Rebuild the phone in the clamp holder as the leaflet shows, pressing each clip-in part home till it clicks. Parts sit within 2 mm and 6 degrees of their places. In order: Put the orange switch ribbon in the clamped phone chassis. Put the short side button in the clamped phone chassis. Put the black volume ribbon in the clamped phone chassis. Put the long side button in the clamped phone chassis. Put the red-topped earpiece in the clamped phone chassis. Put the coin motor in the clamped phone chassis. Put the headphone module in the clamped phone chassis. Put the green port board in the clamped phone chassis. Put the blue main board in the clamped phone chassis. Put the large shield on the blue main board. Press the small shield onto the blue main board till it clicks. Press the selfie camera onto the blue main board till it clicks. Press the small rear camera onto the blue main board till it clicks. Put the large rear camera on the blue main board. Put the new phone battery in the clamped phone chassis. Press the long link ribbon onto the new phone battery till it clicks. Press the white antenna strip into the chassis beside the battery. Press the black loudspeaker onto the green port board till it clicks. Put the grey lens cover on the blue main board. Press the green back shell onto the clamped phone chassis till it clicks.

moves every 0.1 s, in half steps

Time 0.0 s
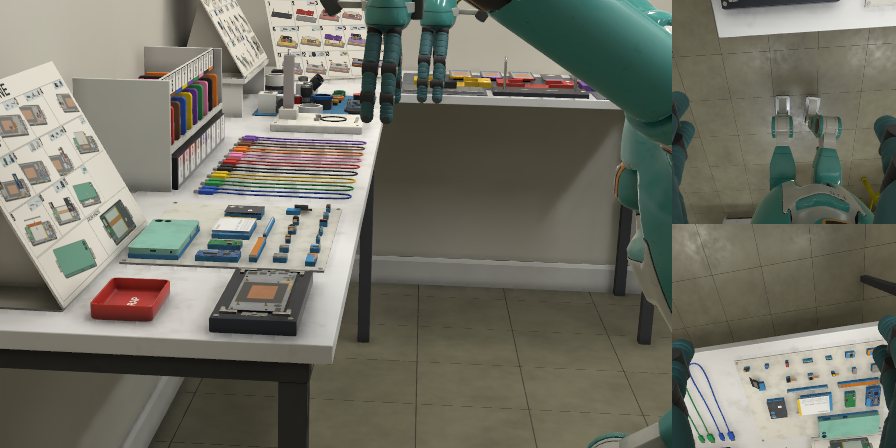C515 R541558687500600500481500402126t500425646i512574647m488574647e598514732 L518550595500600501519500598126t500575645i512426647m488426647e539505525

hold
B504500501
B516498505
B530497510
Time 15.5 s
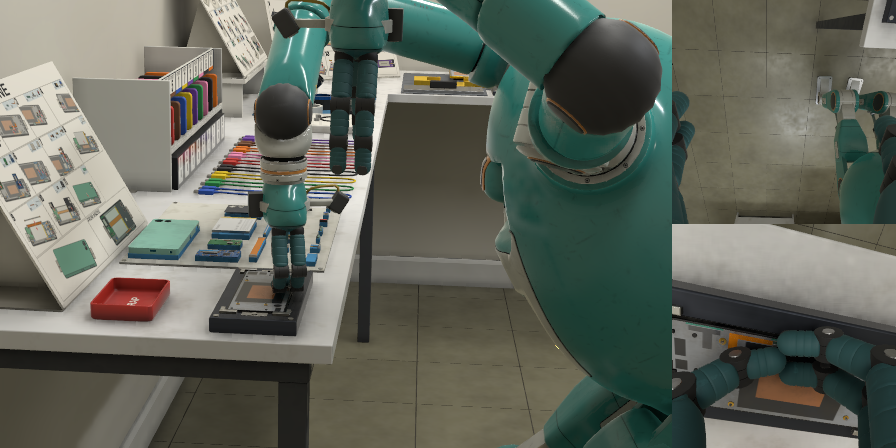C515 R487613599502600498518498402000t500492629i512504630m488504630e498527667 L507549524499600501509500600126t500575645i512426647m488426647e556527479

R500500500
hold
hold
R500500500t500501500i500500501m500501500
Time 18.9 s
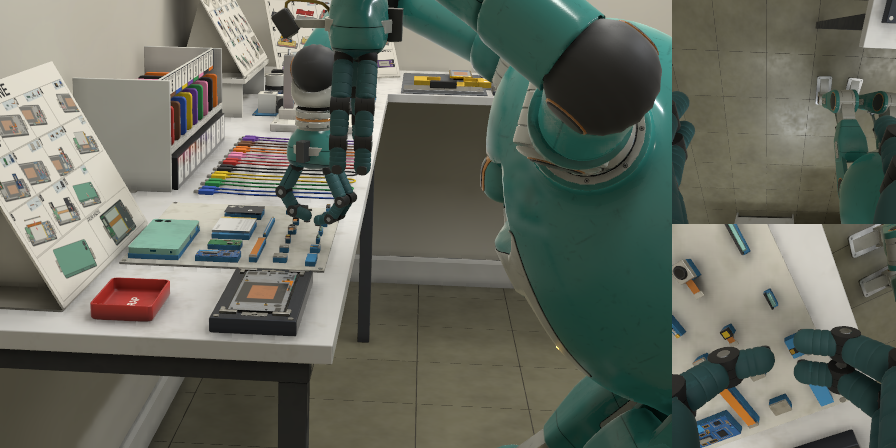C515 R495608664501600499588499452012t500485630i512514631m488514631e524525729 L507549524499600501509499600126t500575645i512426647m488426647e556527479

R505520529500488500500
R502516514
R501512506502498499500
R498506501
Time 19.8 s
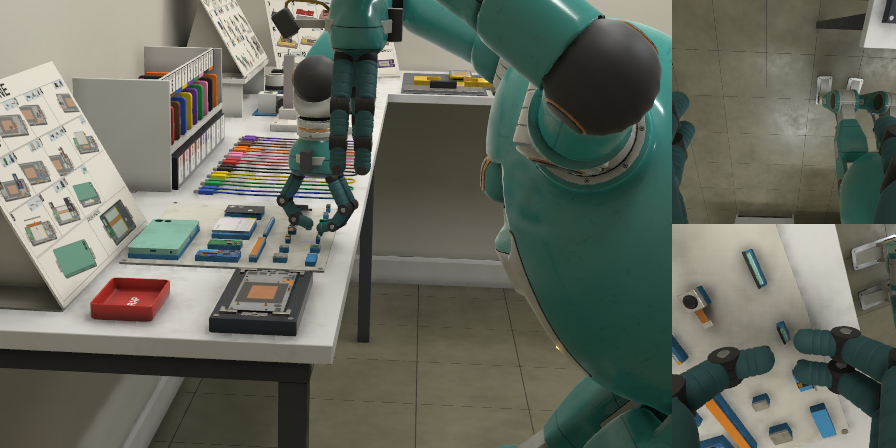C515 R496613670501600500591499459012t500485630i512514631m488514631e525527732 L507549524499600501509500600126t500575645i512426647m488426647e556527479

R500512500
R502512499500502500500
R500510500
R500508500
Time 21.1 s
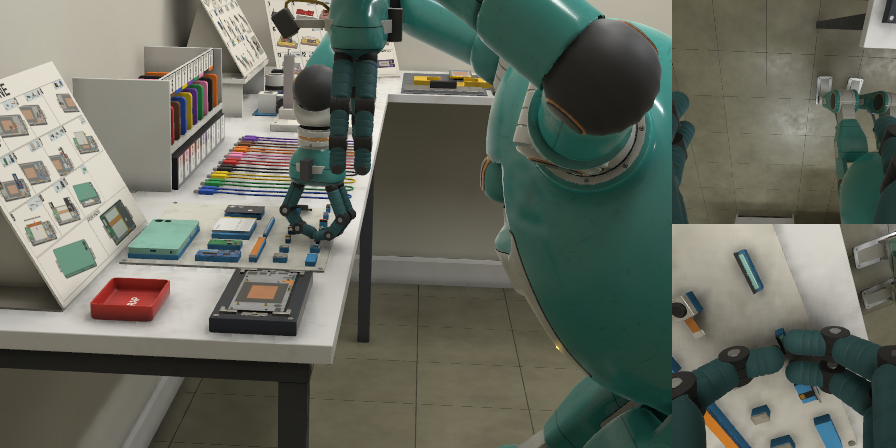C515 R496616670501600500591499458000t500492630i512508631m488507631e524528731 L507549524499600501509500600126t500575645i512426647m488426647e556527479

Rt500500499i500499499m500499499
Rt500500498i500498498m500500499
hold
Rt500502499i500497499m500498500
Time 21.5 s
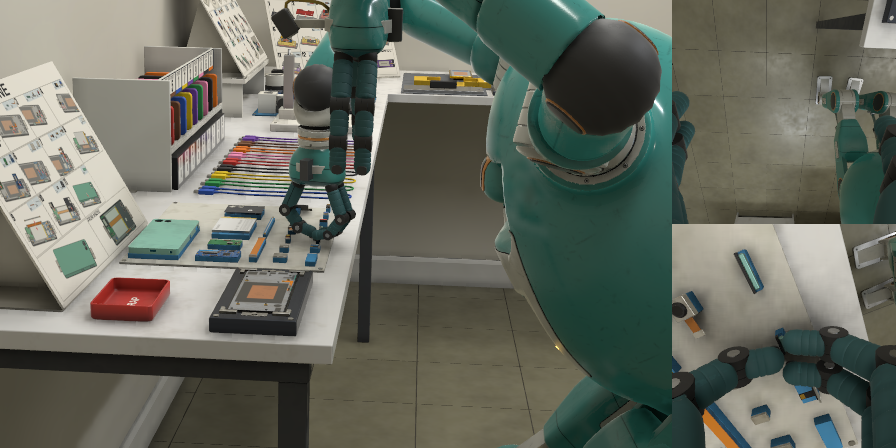C515 R496616670501600500591499458000t500491629i512507631m488506630e524528731 L507549524499600501509500600126t500575645i512426647m488426647e556527479

hold
hold
R500494500
R500488500
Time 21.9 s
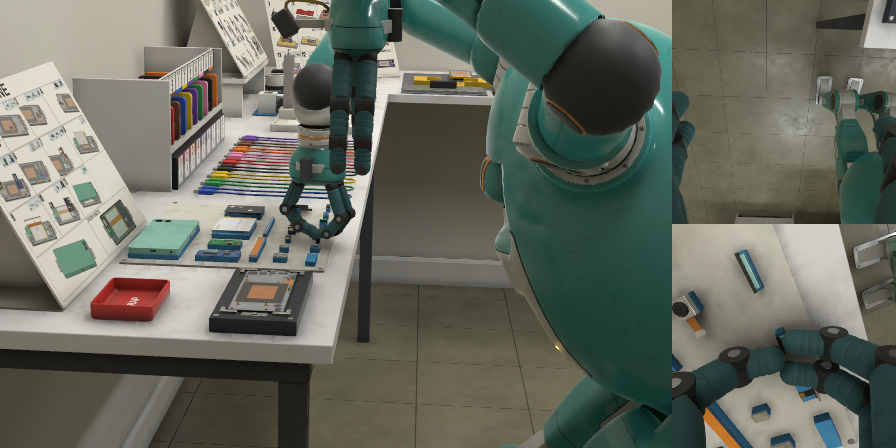C515 R496615670501600500591499458000t500492630i512508631m488504630e524528731 L507549524499600501509500600126t500575645i512426647m488426647e556527479

R500482491e500484496
R500478480
R496472462
R494468445
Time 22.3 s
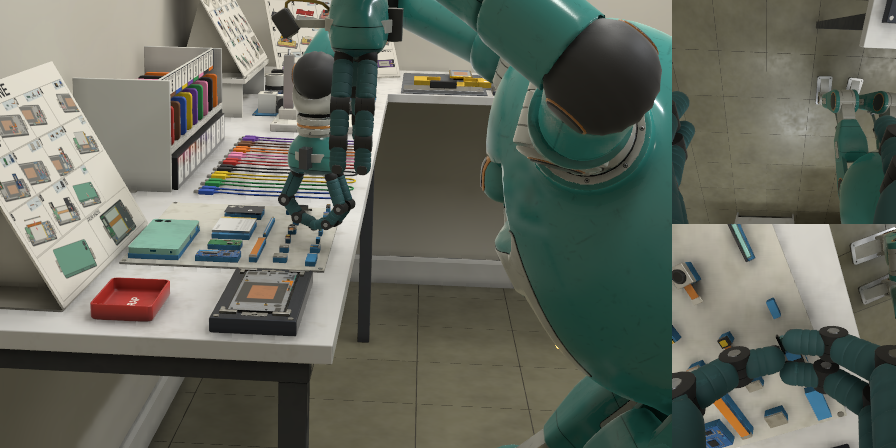C515 R495610664500600500591499458000t500492630i512508631m488504630e523525729 L507549524499600500509500600126t500575645i512426647m488426647e556527479

R491470425
R490478408e445482426
R491488400e444488418
R491496400499498498500e448494412
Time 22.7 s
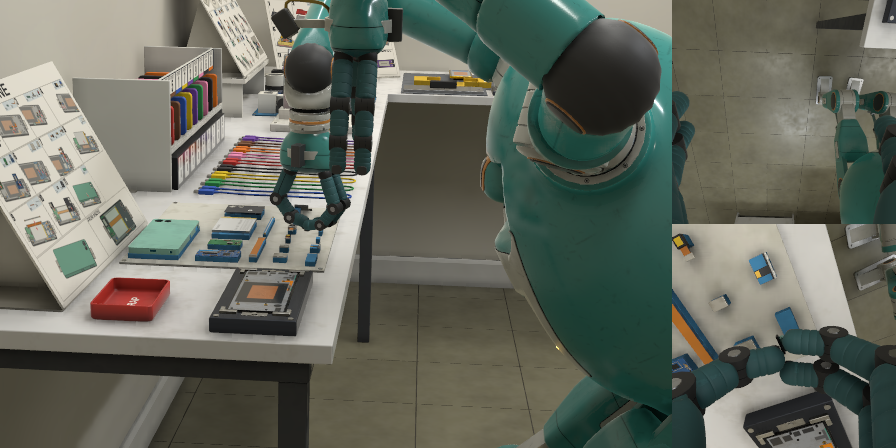C515 R493606644501600500591499458000t500492630i512508631m488504630e511522713 L507550524499600500509500600126t500575645i512426647m488426647e556527479

R491500400
R491498400
R489498401
R489500401
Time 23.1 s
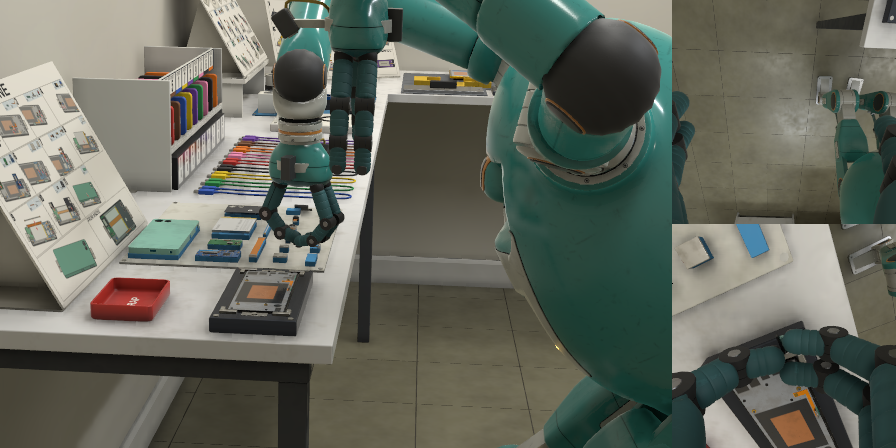C515 R491605622502600500591498459000t500492630i512508631m488504630e502523693 L507549524499600500509500600126t500575645i512426647m488426647e556527479

R492500402498498501500
R493500404
R493504419e491508425
R494510436e495508438
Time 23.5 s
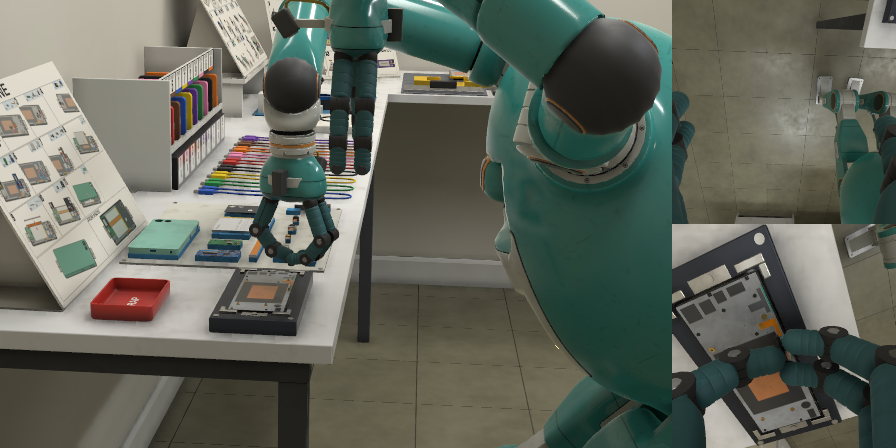C515 R489606603502600500591498459000t500492630i512508631m488504630e498525674 L507549524499600500509500600126t500575645i512426647m488426647e556526479

R496514458
R497518475
R499514487
R499508498
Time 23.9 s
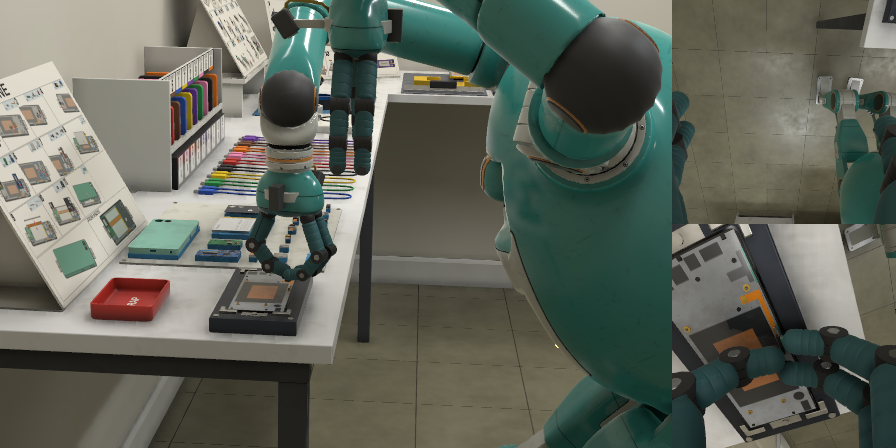C515 R488609598502600499591498459000t500492630i512508631m488504630e498528668 L507550524499600500509500600126t500575645i512426647m488426647e556526479

R500504500
hold
R500500500
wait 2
R501504502
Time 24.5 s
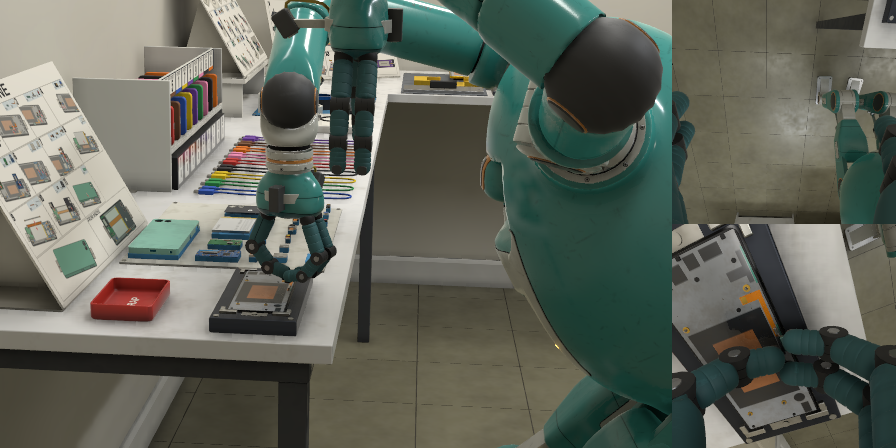C515 R488609598502600499591498459000t500492630i512508631m488504630e498528668 L507549524499600501509500600126t500575645i512426647m488426647e556526479

R499508503
R498510501
R500508500
R500508500
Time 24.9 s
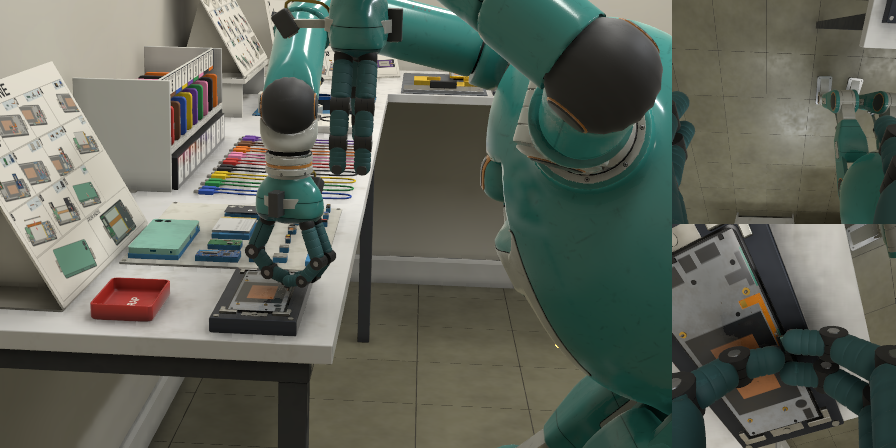C515 R488611598502600499591498459000t500492630i512508631m488504630e497529668 L507549524499600501509500600126t500575645i512426647m488426647e556526479

R500508500
hold
hold
hold
R501500502501500502500
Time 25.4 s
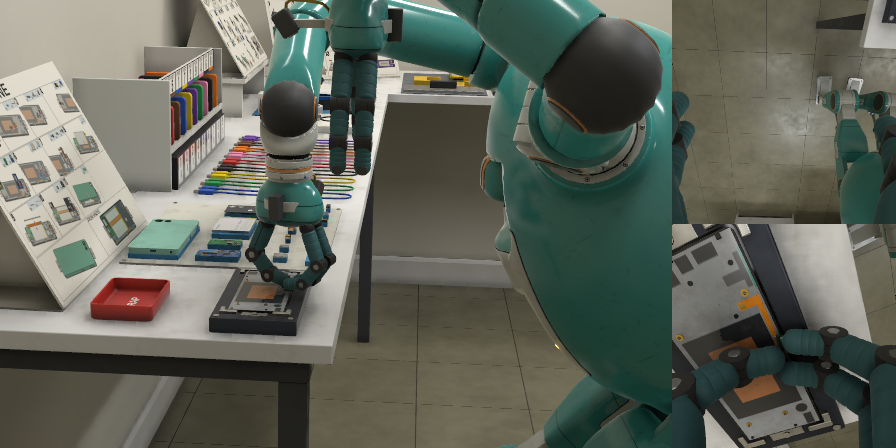C515 R488612598502600499591498459000t500492630i512508631m488504630e497529668 L507549524499600501509500600126t500575645i512426647m488426647e556526479

hold
hold
R502502499
hold
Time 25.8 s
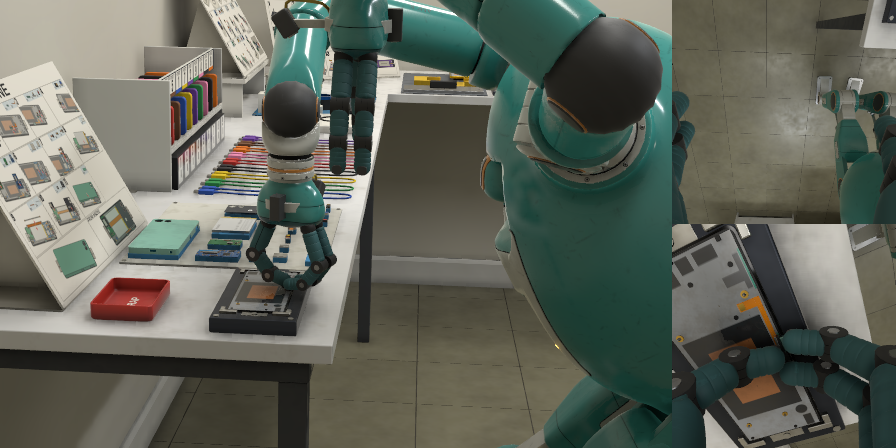C515 R488612598501600499591499459000t500492630i512508631m488504630e497529668 L507549524499600501509500600126t500575645i512426647m488426647e556526479

hold
Rt500501500
Ri500499499
Rt500499500i500501500m500501500
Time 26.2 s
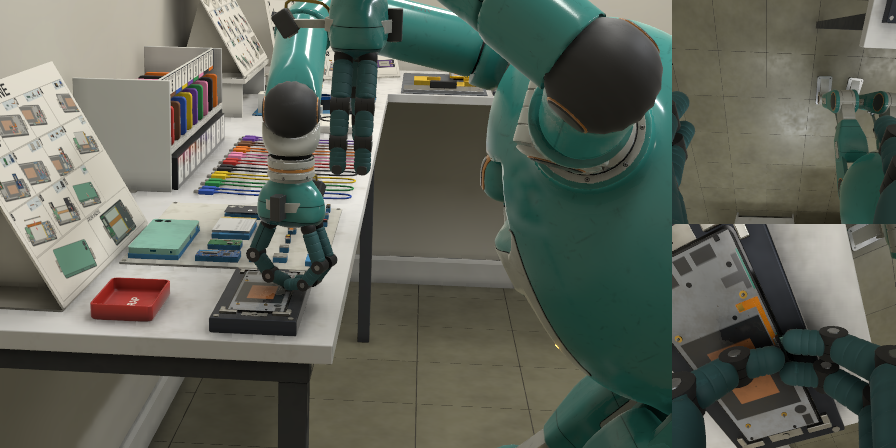C515 R488612598501600499591499459000t500492630i512508631m488504630e497529667 L507549524499600501509500600126t500575645i512426647m488426647e556526479

Rt500498500i500503500m500503500
R500500500t500496500i500504500m500504500
Rt500495500i500505500m500505500
Rt500494500i500505500m500507500
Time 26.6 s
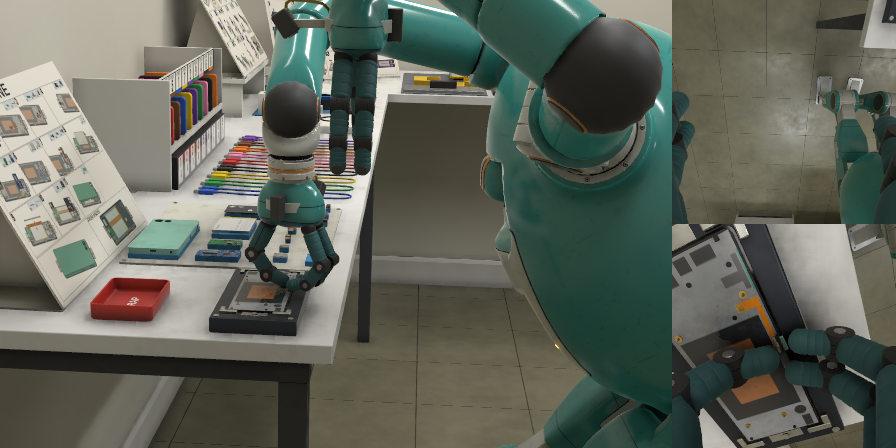C515 R489612598501600500591499459006t500487630i512512631m488509630e497529667 L507549524499600501509500600126t500575645i512426647m488426647e556526479

Rt500496500
Rt500498500
hold
Ri500500499
R500498500
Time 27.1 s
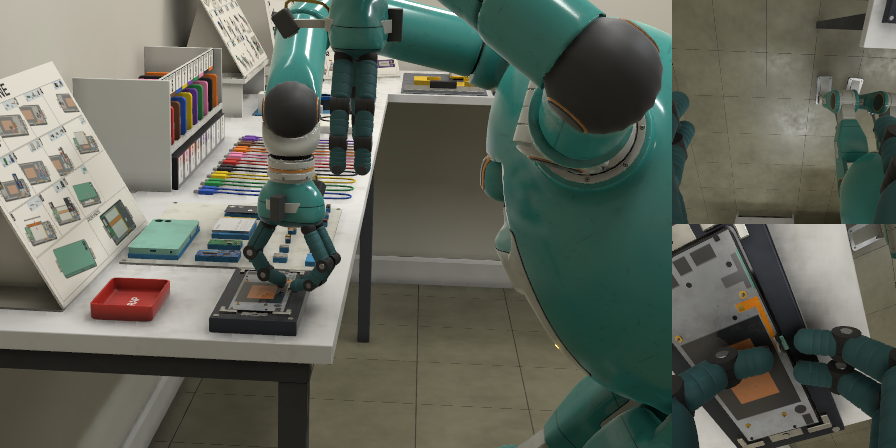C515 R488612598501600499591499459012t500484630i512514631m488513630e497529667 L507549524499600501509500600126t500575645i512426647m488426647e556526479

hold
R500496500
R500494500
R498492501
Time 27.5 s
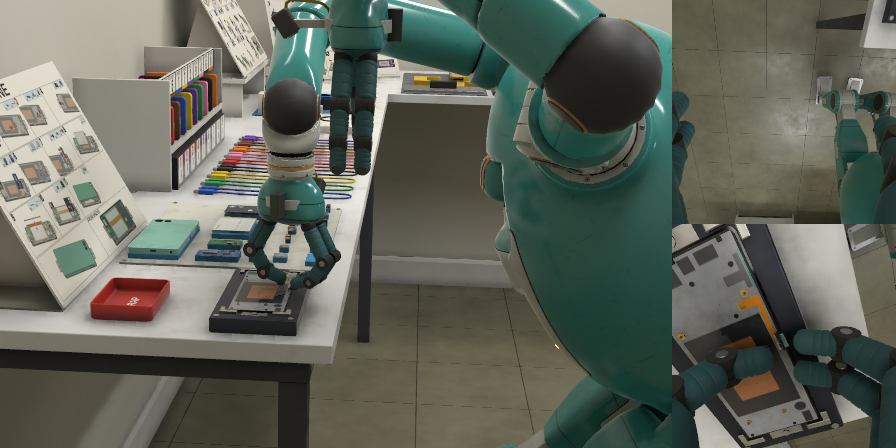C515 R488611598501600499591499459012t500484630i512514630m488513630e497529668 L507549524499600501509500600126t500575645i512426647m488426647e556526479

R498492501
R500494500
R500496500
hold
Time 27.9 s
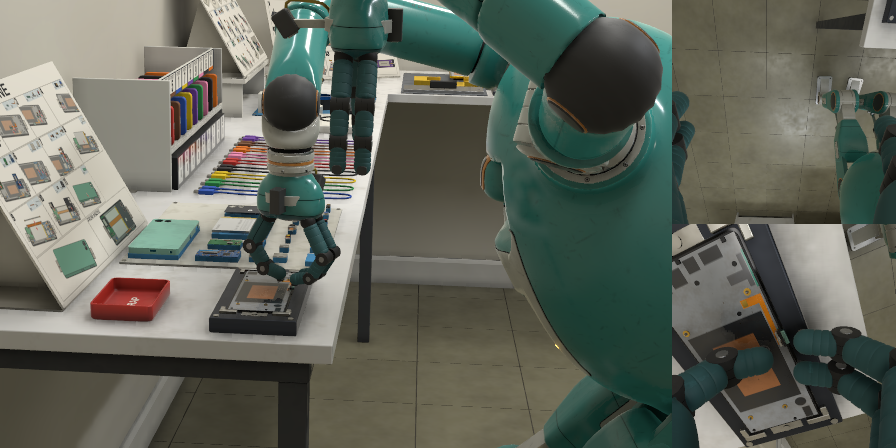C515 R488610598501600499591499459012t500484630i512514630m488513630e497528668 L507549524499600501509500600126t500575645i512426647m488426647e556526479

R500498500
hold
hold
R509504500
R517506499
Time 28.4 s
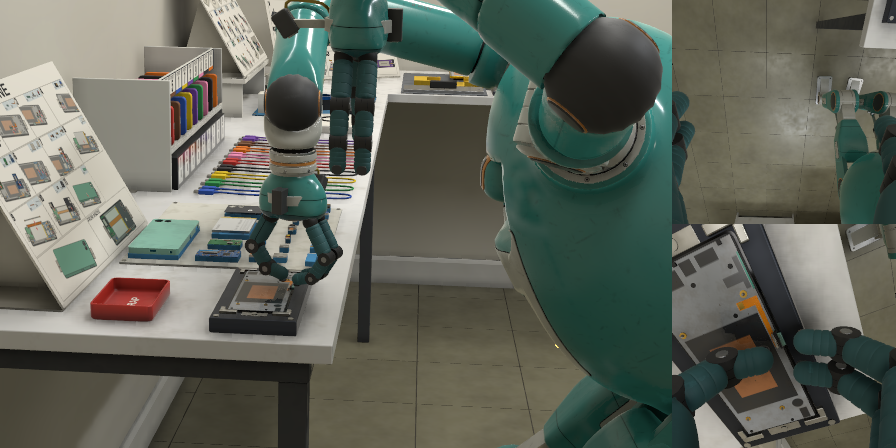C515 R490610598501600500591499459012t500484630i512514630m488513630e497528668 L507549524499600501509500600126t500575645i512426647m488426647e556526479

R519506498
R517508499
R511512499
R504514500
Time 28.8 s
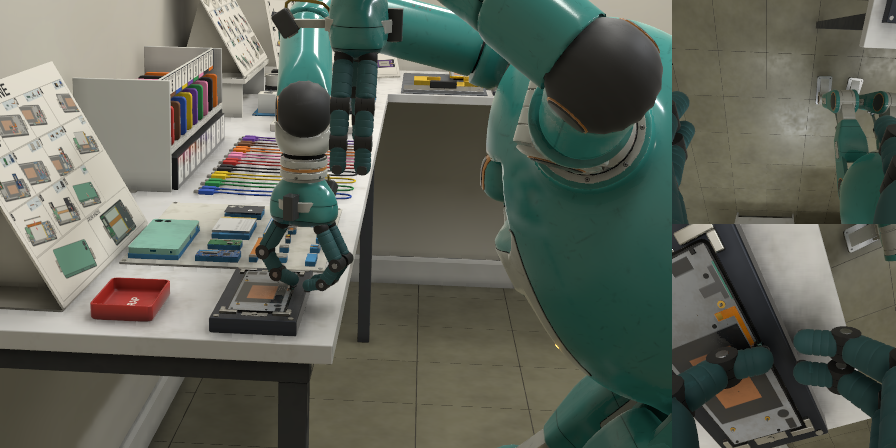C515 R492612598501600499591499459012t500484629i512514630m488513630e497528667 L507549524499600501509500600126t500575645i512426647m488426647e556526479

R500512500
hold
R503508501t500500501
R503506501
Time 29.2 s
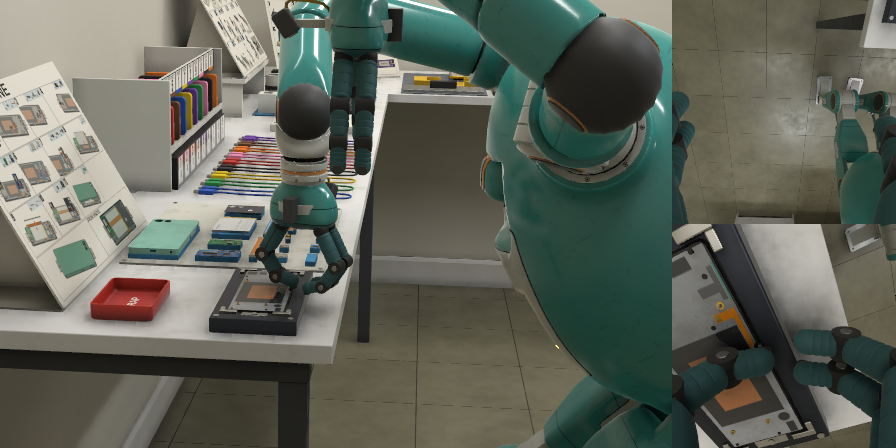C515 R492613598501600499591499459012t500485628i512514630m488513630e497529667 L507549524499600500509500600126t500575645i512426647m488426647e556526479

R503500501t500500502
R501494502
R500494500
hold
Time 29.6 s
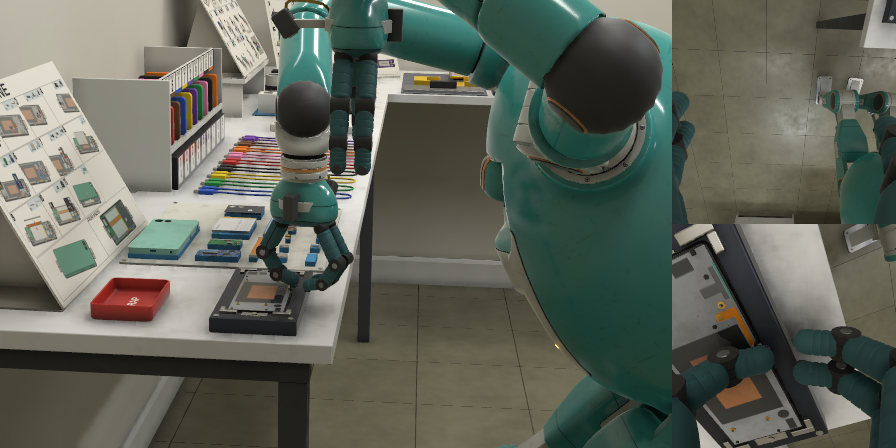C515 R493612598501600500591499459012t500485630i512514630m488513630e497528668 L507549524499600501509500600126t500575645i512426647m488426647e556526479

hold
Rt500500499
R500498500
R500494500
R499488503
R501482511500498500500
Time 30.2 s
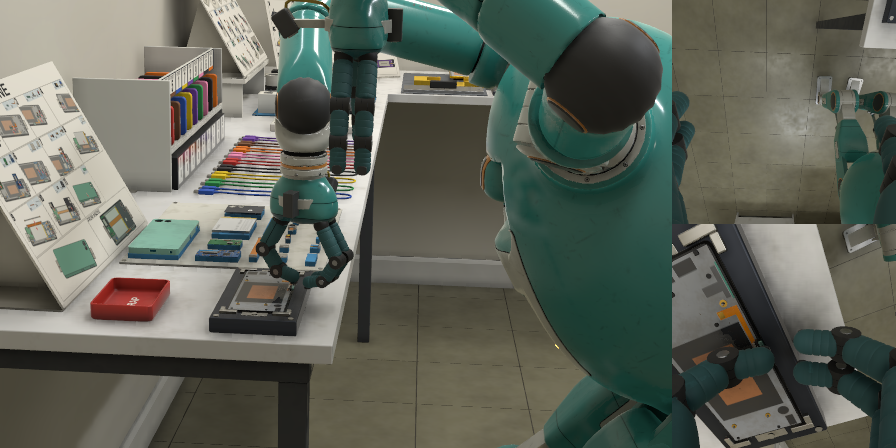C515 R492611598501600500591499459012t500485629i512514630m488513630e498527668 L507549524499600501509500600126t500575645i512426647m488426647e556526479

R502478523500496500500
R503480545500492500500
R503484567500488500500
R504492593500486500500
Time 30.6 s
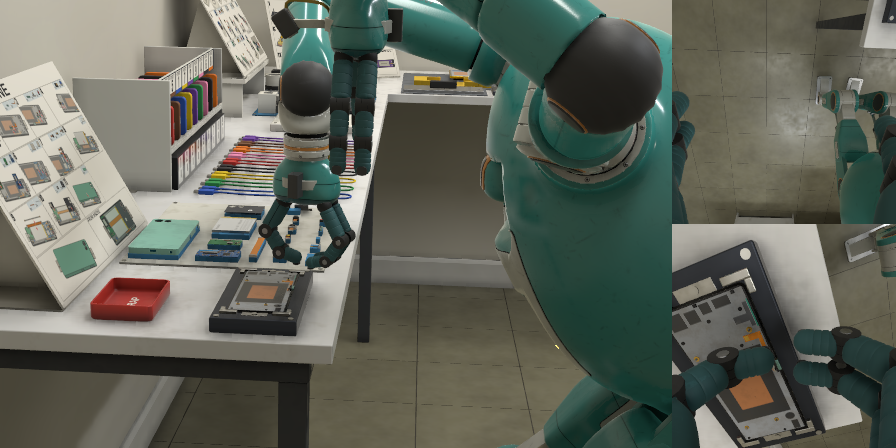C515 R493606608501600499594499465012t500485629i512514630m488513630e499524678 L507550524499600501509499600126t500575645i512426647m488426647e556526479

R508498611500484500500e522486603
R510500619502482499500
R508500620502480499500
R509506622502480499500
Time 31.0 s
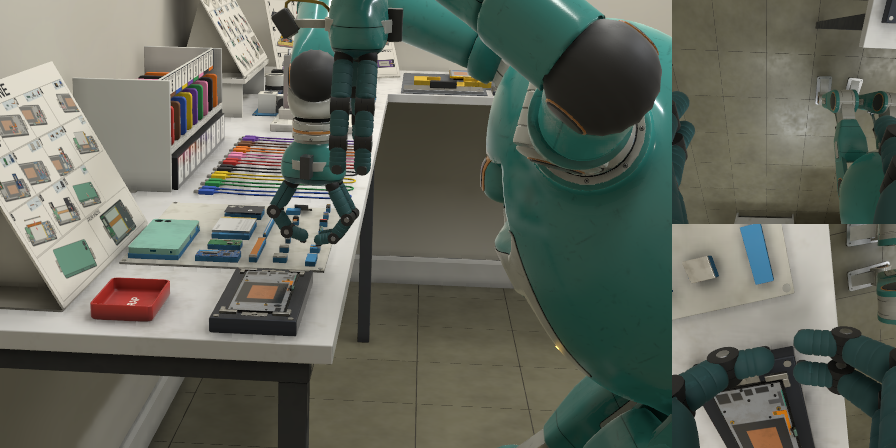C515 R495606633500600500598500478012t500485629i512514630m488513630e505522702 L507549524499600501509499600126t500575645i512426647m488426647e556527479

R509514617502482499500
R509520600501484497500e549512585
R506524579500488500500e542510562
R502522552500492500500e529506537
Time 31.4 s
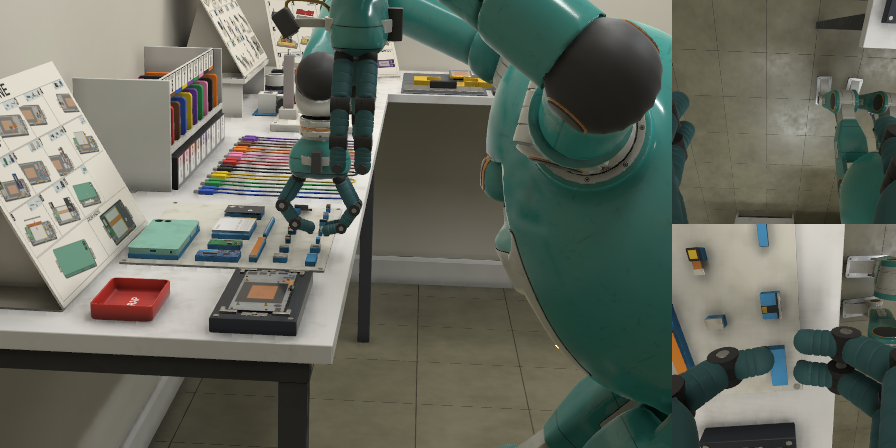C515 R497610655500600499599500490012t500485629i512514630m488513630e516525721 L507549524499600501509499600126t500575645i512426647m488426647e556526479

R501518530502494499500e514508520
R500512513
R502510504
hold
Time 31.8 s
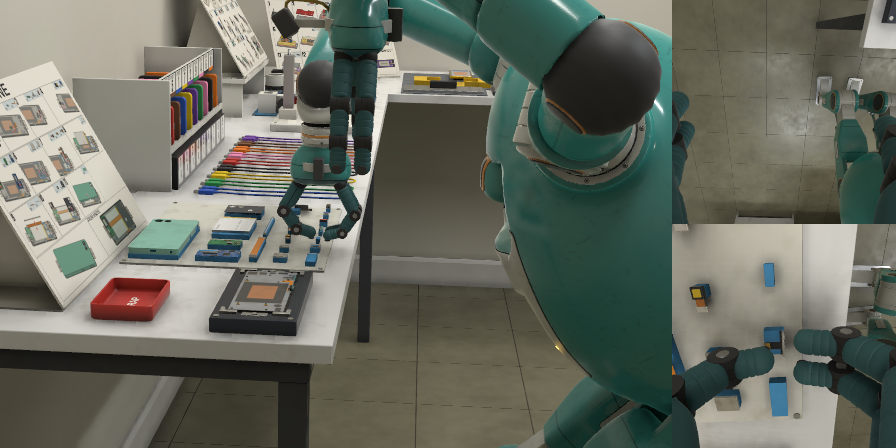C515 R497613659501600500600499492012t500485629i512514630m488513630e518526724 L507549524499600501509499600126t500575645i512426647m488426647e556527479

hold
hold
R500504500
R500506500
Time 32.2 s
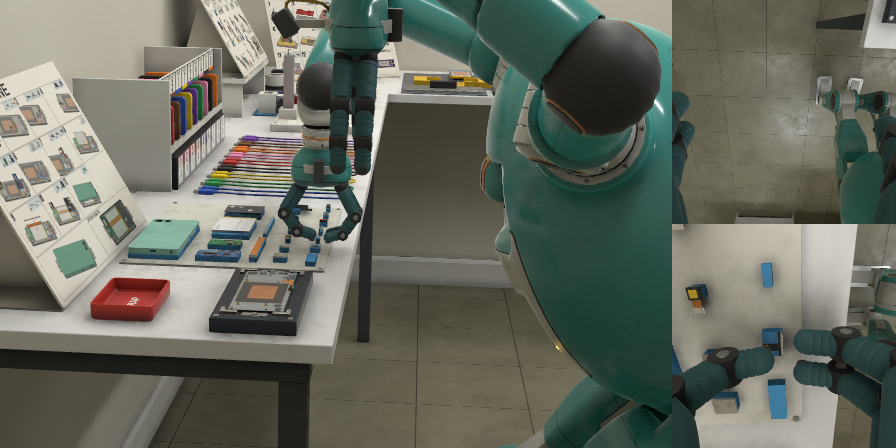C515 R497614659501600500600499492012t500485629i512514630m488513630e518527724 L507549524499600501509500600126t500575645i512426647m488426647e556527479

R500508500
R499510498
R500510500500498500500
R500506500
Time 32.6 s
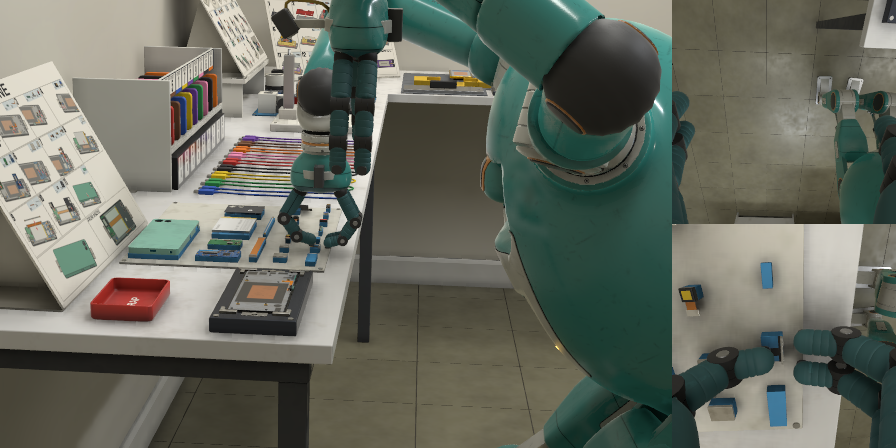C515 R497616659501600500600499493012t500485629i512514630m488513630e517528724 L507550524499600501509500600126t500575645i512426647m488426647e556527479

hold
R500502500
hold
hold
Rt500504500i500496500m500496500
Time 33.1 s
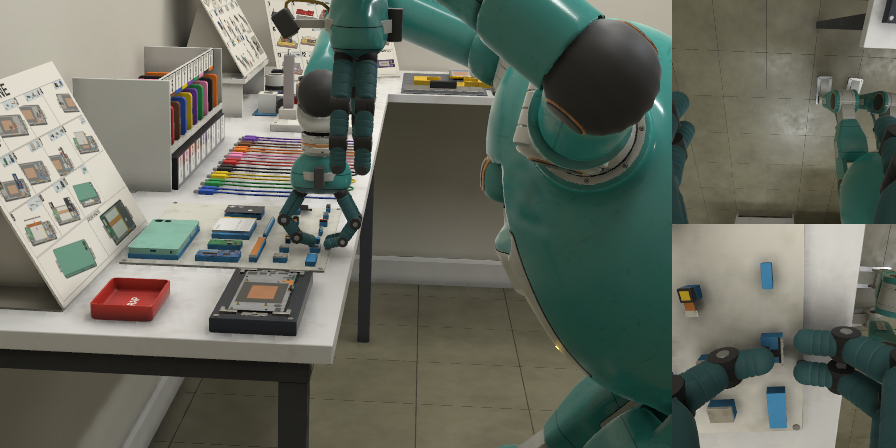C515 R497616659501600500600499493011t500485629i512514630m488513630e517528724 L507549524499600501509500600126t500575645i512426647m488426647e556527479

Rt500505500i500495500
Rm500496500
Rt500504500i500495500m500496500
Rt500503500i500495500m500496500
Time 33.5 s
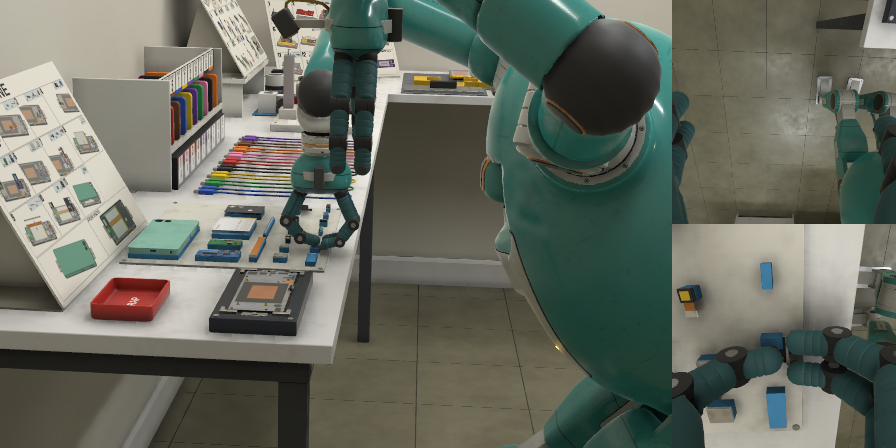C515 R497616659501600500600499493002t500490629i512509631m488509630e517528724 L507549524499600501509500600126t500575645i512426647m488426647e556527479

Rt500503500i500495500m500496500
Rt500504500i500501500m500501500
Rt500500499i500499499m500500499
Rt500500499i500498498m500499499
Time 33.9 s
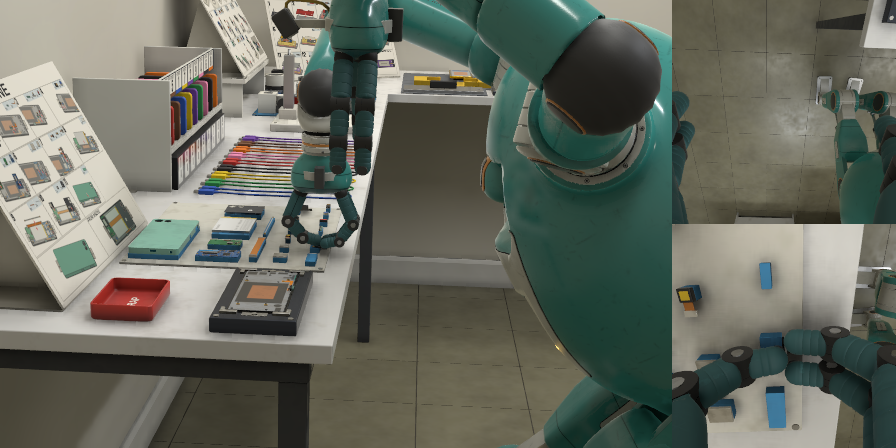C515 R497616659501600500600499493000t500493629i512508631m488508630e517528724 L507549524499600501509500600126t500575645i512426647m488426647e556527479

hold
Rt500501500i500496499m500497500
Rt500501500
Ri500497499m500498499
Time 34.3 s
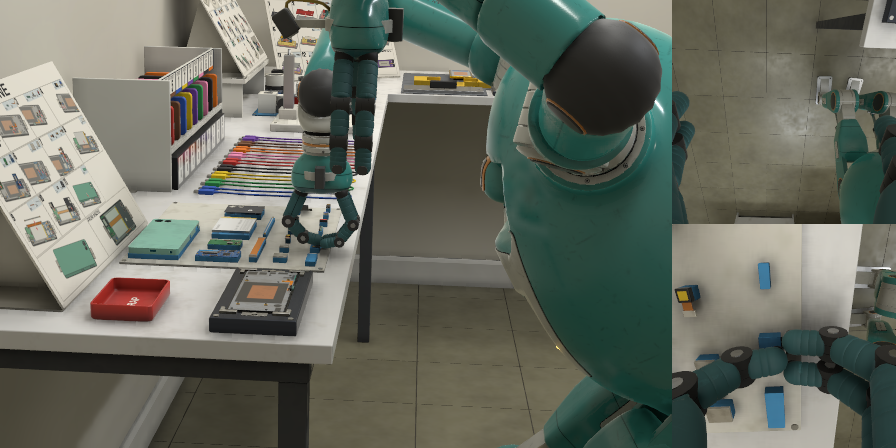C515 R498616659501600500600499493000t500493629i512507631m488507631e517528724 L507549524499600501509500600126t500575645i512426647m488426647e556527479

hold
R498496501
R497488499
R497482493
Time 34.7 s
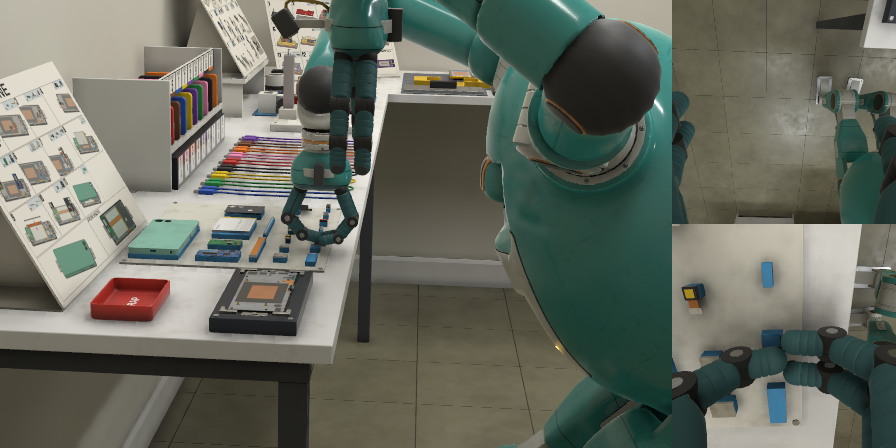C515 R497614659500600500600500493000t500493629i512507631m488507630e517527724 L507549524499600501509500600126t500575645i512426647m488426647e556527479

R496478482t500501499
R494472463
R491468447
R487472429m500498500e463484440
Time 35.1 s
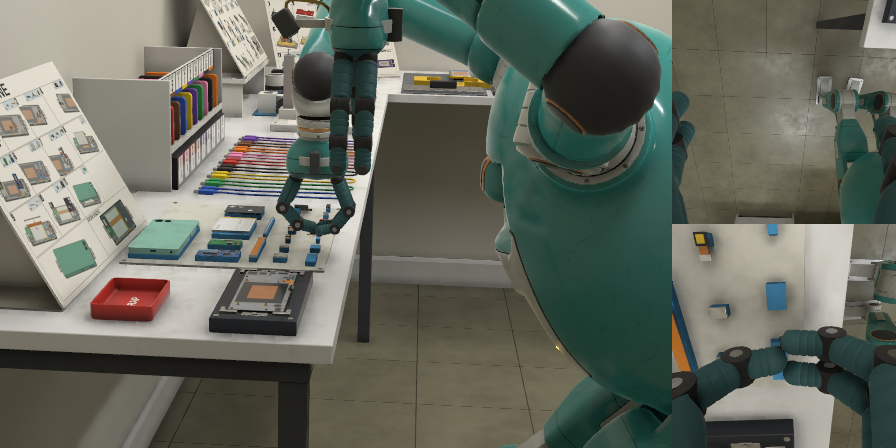C515 R495608650501600500600500493000t500493629i512506630m488507630e514525718 L507549524499600500509500600126t500575645i512426647m488426647e556527479

R484480415e458482425
R485490407
R484496406
R484500406
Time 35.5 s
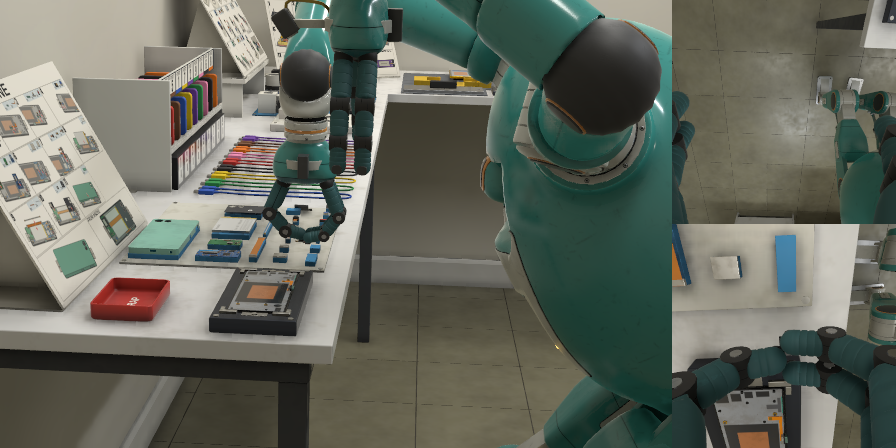C515 R492606630501600500600499493000t500493629i512506630m488506631e504523700 L507550524499600500509500600126t500575645i512426647m488426647e556527479

R484502410
R487506425498500501500
R490514441e486508442
R494516459
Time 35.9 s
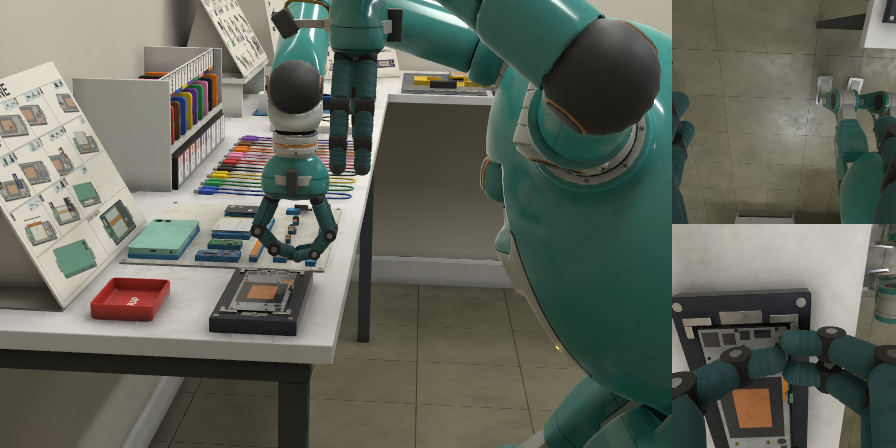C515 R489608614501600500600499493000t500493629i512506630m488506631e499526684 L507550524499600500509500600126t500575645i512426647m488426647e556527479

R495516476
R498514490
R499510498
hold
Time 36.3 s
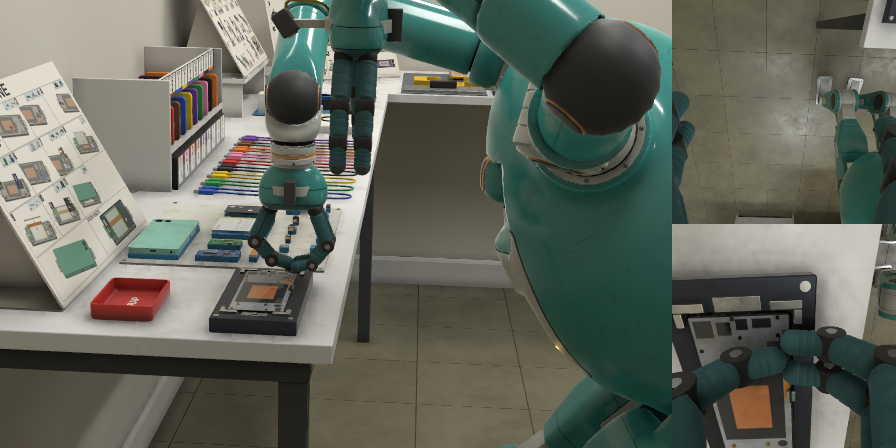C515 R489611612501600500600499493000t500493629i512506630m488506631e498527681 L507549524499600500509500600126t500575645i512426647m488426647e556527479

hold
hold
R500502500
R502506499
R503508501
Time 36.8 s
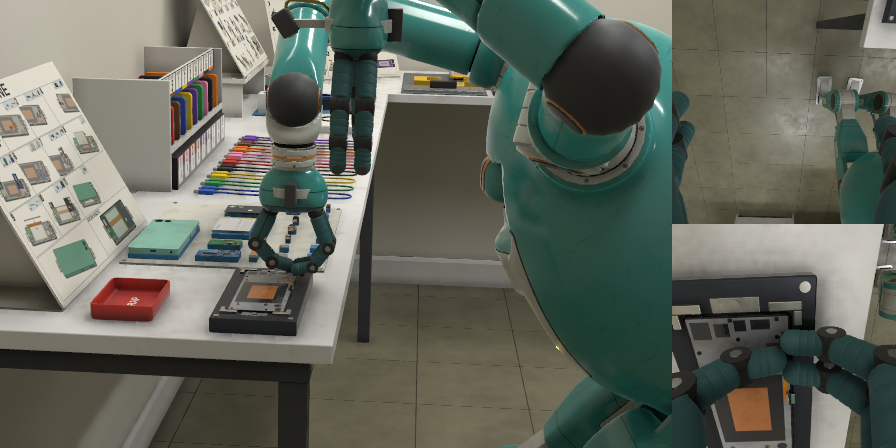C515 R489611612501600500600499493000t500493629i512506630m488506631e498528681 L507549524499600501509500600126t500575645i512426647m488426647e556527479

R503508501
R500506500
R500506500
R500506500
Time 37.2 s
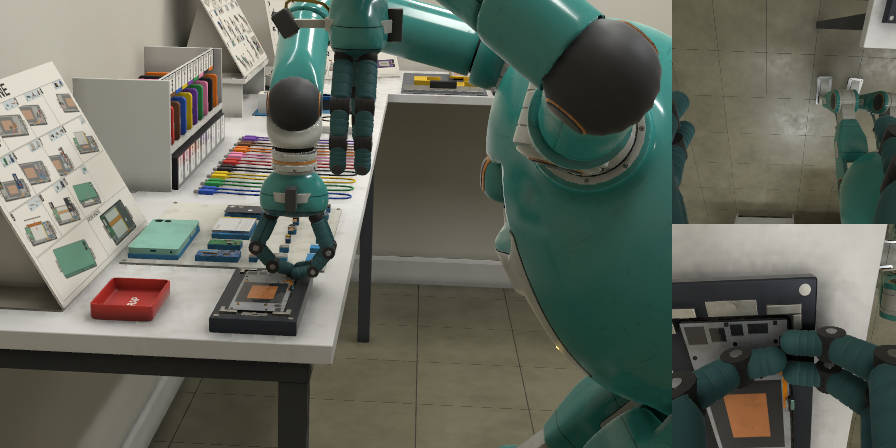C515 R489613612501600500600499493000t500493629i512506630m488506631e498528681 L507549524499600501509500600126t500575645i512426647m488426647e556527479

R500506500
R500508500
R500508500
R500508500
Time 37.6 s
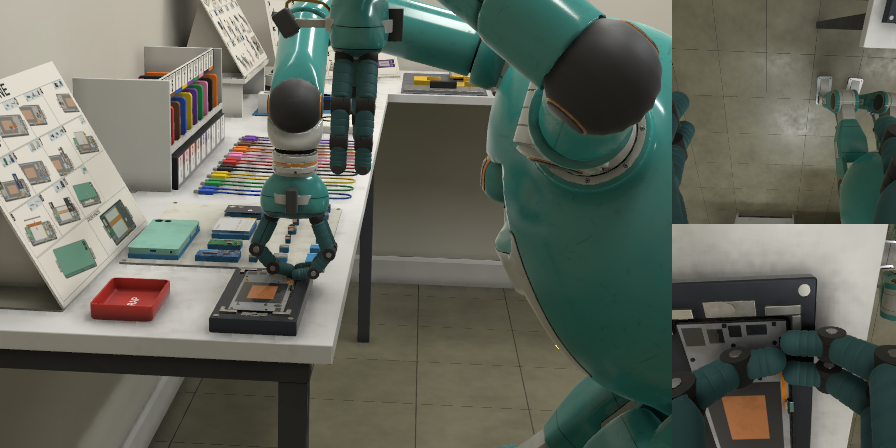C515 R489613612501600500600499493000t500492628i512506630m488506630e498529681 L507549524499600501509500600126t500575645i512426647m488426647e556527479

Rt500502499i500499501
R500504500
R498502501
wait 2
R500500500 L500500500
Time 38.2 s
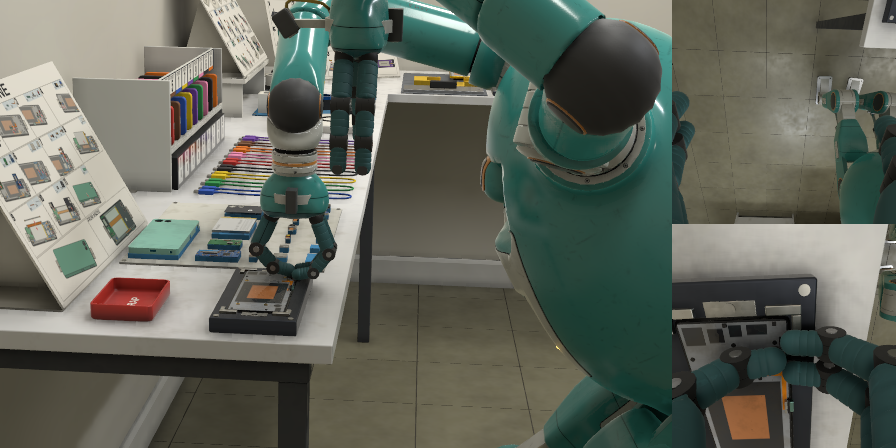C515 R489613612501600500600499493000t500493629i512506630m488506631e498529681 L507549524499600501509500600126t500575645i512426647m488426647e556527479

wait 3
Rm500499499
R500502500t500501500m500499500
Rt500499500i500501500m500501500
Rt500497500i500503500m500503500
Rt500495500i500505500m500505500
